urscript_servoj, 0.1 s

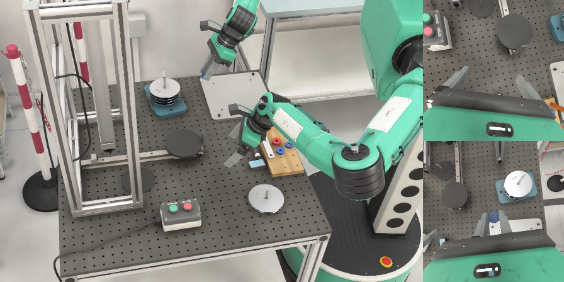R joints 83 27 -89 105 -123 76 63, 635 -26 181, 47 15 -87, 30 -95 0, 25. L joints 91 56 -112 125 47 -61 -105, 554 234 109, 50 -7 -86, -14 -99 0, 110. Torso joints 641. Base. Camera 652 1314 1231, -2 -70 -71, -100 -1 4
servoj([1.4487, 0.4731, -1.5456, 1.8275, -2.1457, 1.3182, 1.1081]) # right
rq_move(198) # right
servoj([1.5842, 0.9806, -1.9538, 2.1760, 0.8150, -1.0670, -1.8337]) # left
rq_move(0) # left
set_torso([0.641])
set_base([0.000, 0.000, 0.0000])

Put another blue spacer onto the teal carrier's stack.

servoj([1.4605, 0.4637, -1.5328, 1.6934, -2.1205, 1.2829, 1.0365]) # right
rq_move(213) # right
servoj([1.5732, 1.1218, -1.9798, 2.2783, 0.7619, -1.0690, -1.8341]) # left
